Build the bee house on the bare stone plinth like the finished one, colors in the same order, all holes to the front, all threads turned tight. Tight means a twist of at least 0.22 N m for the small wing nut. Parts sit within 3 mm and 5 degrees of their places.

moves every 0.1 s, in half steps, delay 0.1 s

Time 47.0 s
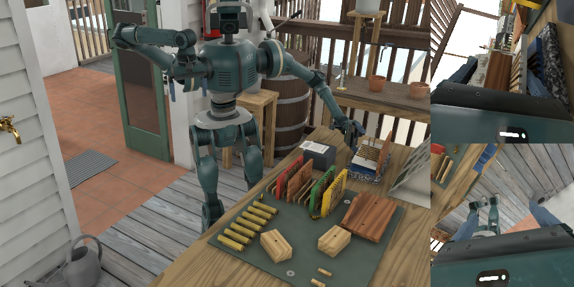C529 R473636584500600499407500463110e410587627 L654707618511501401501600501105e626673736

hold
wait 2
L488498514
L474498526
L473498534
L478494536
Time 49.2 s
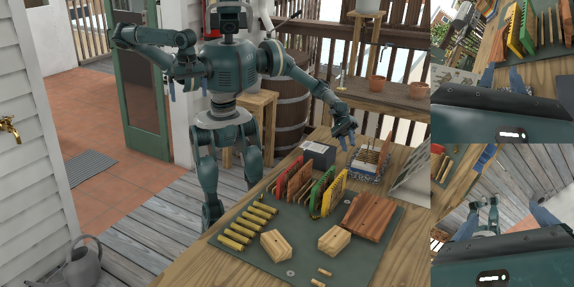C529 R473636584500600499407500463110e410587627 L629698590495543410446575538033e629681714

L465500433520502530500e489512407
L465498433520502530500
L465498433519502532500
L465498433519502532500
L464498435520502530500
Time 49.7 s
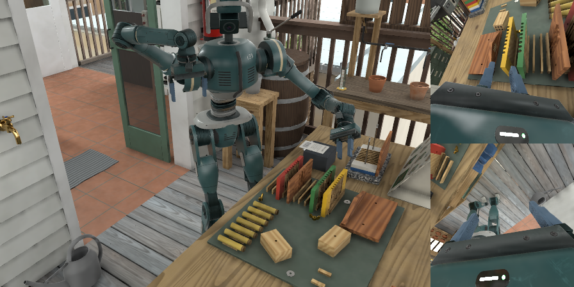C529 R473636584500600499407500463110e410586627 L620698571480555419429548551033e625683689

L464496435520500530500
L466496436520500530500
L466498436520502530500
L465498438519502527500
L471498449515500521500
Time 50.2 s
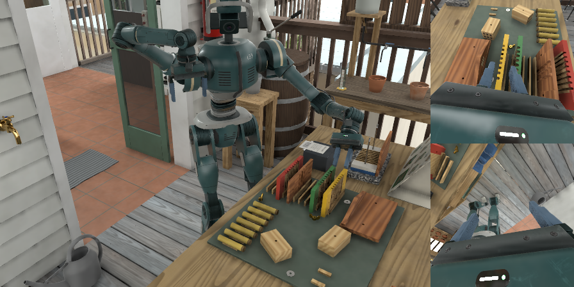C529 R473636584500600499407500463110e410586627 L610697554461561431420515558033e618678664

L481496462511500515500
L491498481507500509500
hold
hold
hold
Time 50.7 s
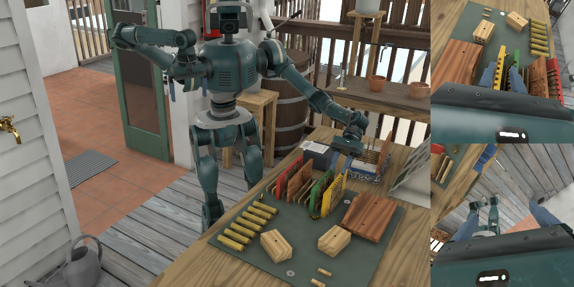C529 R473636584500600499407500463110e410586627 L605696545453562437420499559033e613671652

hold
L503522499
L503542499500498500500
L502548501
L502544501
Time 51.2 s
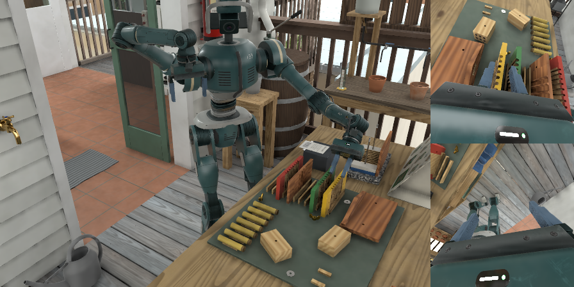C529 R473636584500600499407500463110e410586627 L606701545454562436419500559033e612672653

L500540500
L498536499
L500522500
L500508500
hold
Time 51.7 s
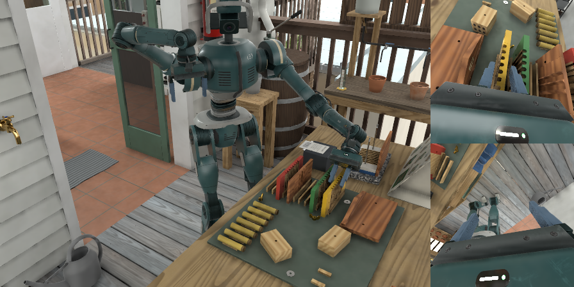C529 R473636584500600499407500463110e410586627 L606710545454562436419500559033e610674652

L500500500502500501468
hold
hold
hold
hold
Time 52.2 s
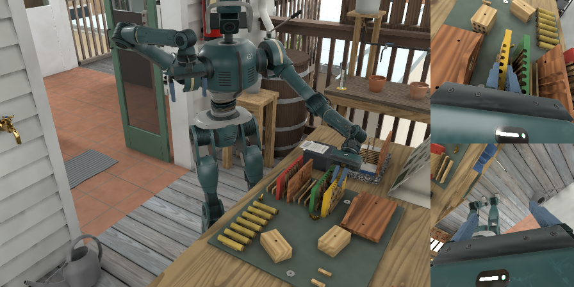C529 R473636584500600499407500463110e410586627 L606710545453562437419499559015e610674652

hold
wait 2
L500476500
L500450500
L502420501e514486502
L501404503498500499500
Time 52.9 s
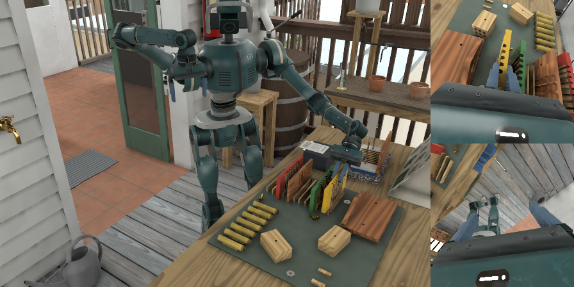C529 R473636584500600499407500463110e410586627 L606704545454562437419499558015e611673652

L505394504497500497500
L511398511496500494500
L525426528489500485500
L541458543482500475500
L546480550480500470500
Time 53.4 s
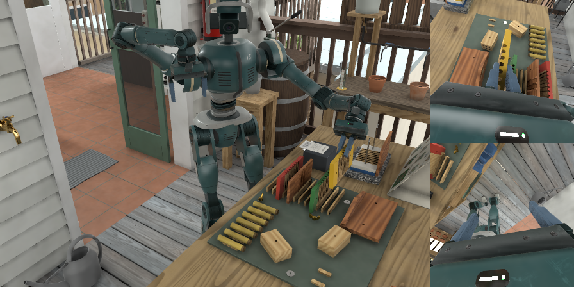C529 R473636584500600499407500463110e410586627 L610680550460562433419510558015e618668655

L547488552478498469500
L545492553478498469500e529526571
L544494555480500470500
L542496555480500470500
L544496555478498469500
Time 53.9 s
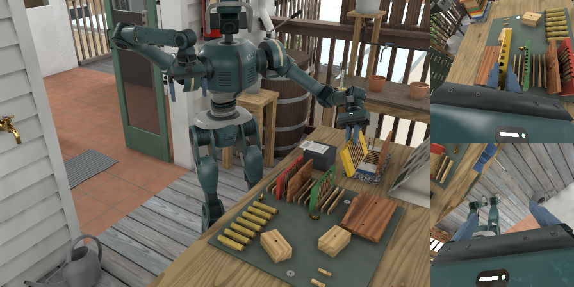C529 R473636584500600500407500463110e410587627 L622677564477557421426543552015e627674674

L543498557478498469500
L541498558480500470500
L541500558481500468500
L539500557480500470500
L538502559480498470500
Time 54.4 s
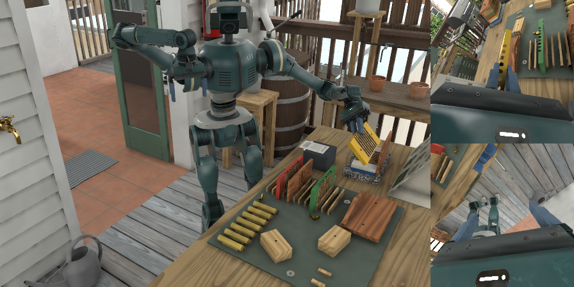C529 R473636584500600500407500463110e410587627 L634677580493544410443572540015e633675698

L537502561480498470500
L536504563478498469500
L534504564478500469500
L536506565481498468500
L535508567481498468500
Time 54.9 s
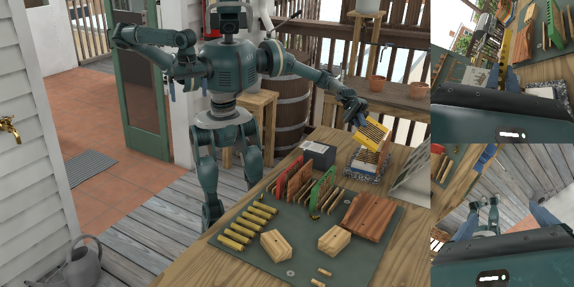C529 R473636584500600500407500463110e410587627 L644677597504526403467591523015e634669722

L532510568478498469500
L531510565478498469500
L530514563481498473500
L525518558482500475500
L517528542488500482500
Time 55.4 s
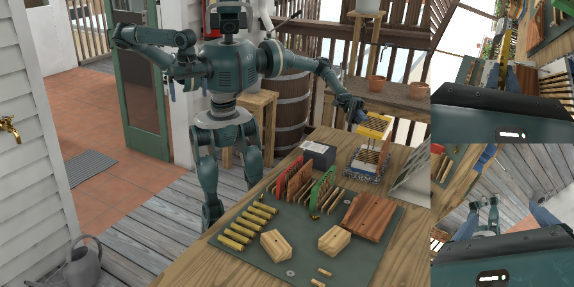C529 R473636584500600500407500463110e410587627 L652680614510505401493600505015e633657739

L510536522493498491500
L505526509
hold
hold
L500500500
L501504498501500498500
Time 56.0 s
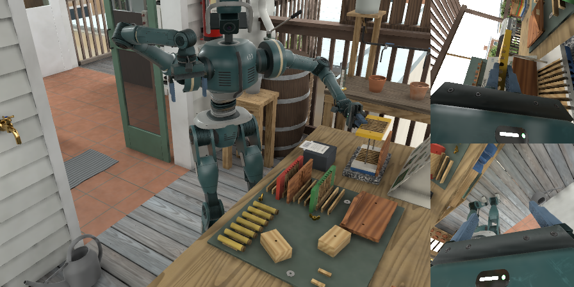C529 R473636584500600499407500463110e410587627 L654686618511500401500600500015e631657741

L503508497
L503510497
L501512498
L500512500
L500512500
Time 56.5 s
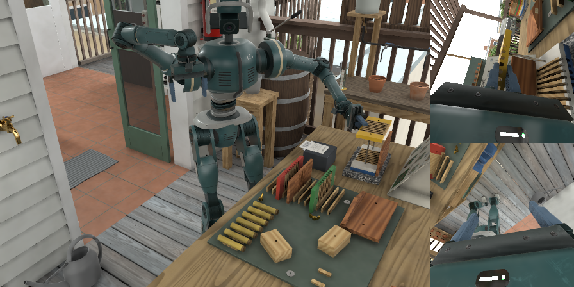C529 R473636584500600499407500463110e410587627 L654688618510501401500600501015e632658740

L500510500
L500510500
L500512500
L500510500
L500510500
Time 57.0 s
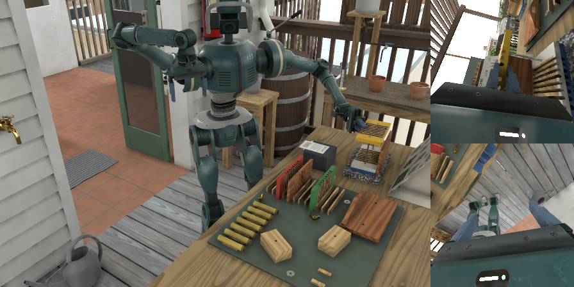C529 R473636584500600499407500463110e410587627 L654691618511501401500600501015e632660739

L500508500
L499504497
hold
L503502499
L504502502
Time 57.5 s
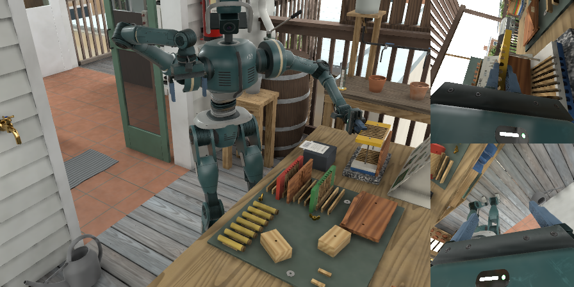C529 R473636584500600499407500463110e410587627 L654693618511500401501600501015e631661738

L503502503
L500502504
hold
L497504501
L500508500
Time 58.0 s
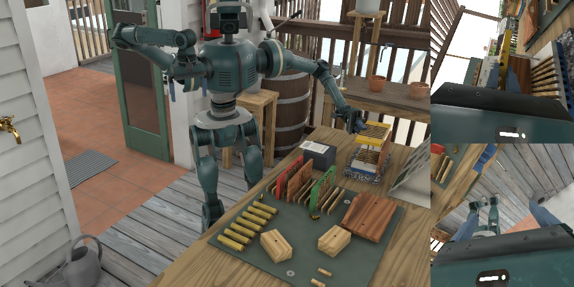C529 R473636584500600499407500463110e410587627 L654693618510501401501600501015e632660738

L501510498
hold
hold
hold
L500520500
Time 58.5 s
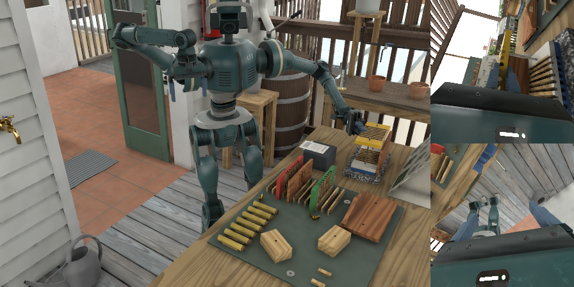C529 R473636584500600499407500463110e410587627 L654694618511501401500600501015e631661738

L500544500
L500558500
L500560500
L500556500
L500546500500500500523
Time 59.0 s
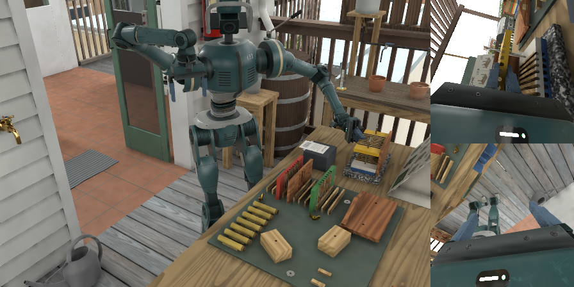C529 R473636584500600499407500463110e410587627 L654705618511500401500600500015e630668735

L500526500
hold
hold
hold
hold
